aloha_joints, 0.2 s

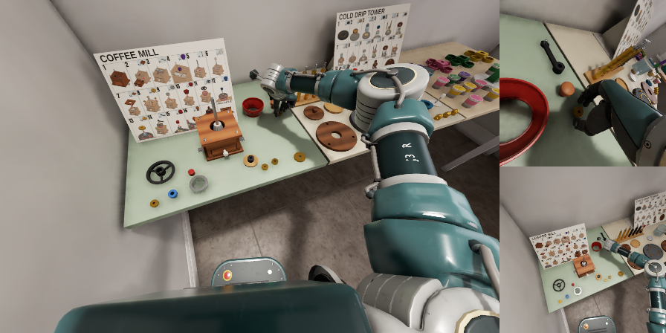R joints 93 23 -115 63 64 -70 95, 725 -183 22, 1 0 -100, 71 -71 0, 32, tips 15 23 125, 24 70 125, 6 71 125, -10 40 66, -22 39 60. Torso joints 567. Base. Camera 124 -7 514, 54 -4 -84, -7 -100 0
[1.631, 0.405, -2.002, 1.091, 1.122, -1.215, 1.663, 0.33, 0.015, 0.023, 0.125, 0.024, 0.070, 0.125, 0.006, 0.071, 0.125, -0.010, 0.040, 0.066, -0.022, 0.039, 0.060, 0.567, 0.000, 0.000, 0.000]

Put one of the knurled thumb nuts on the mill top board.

[1.620, 0.401, -2.002, 1.084, 1.116, -1.209, 1.667, 0.34, 0.015, 0.023, 0.125, 0.024, 0.071, 0.125, 0.006, 0.070, 0.126, -0.010, 0.040, 0.067, -0.021, 0.040, 0.059, 0.567, 0.000, 0.000, 0.000]
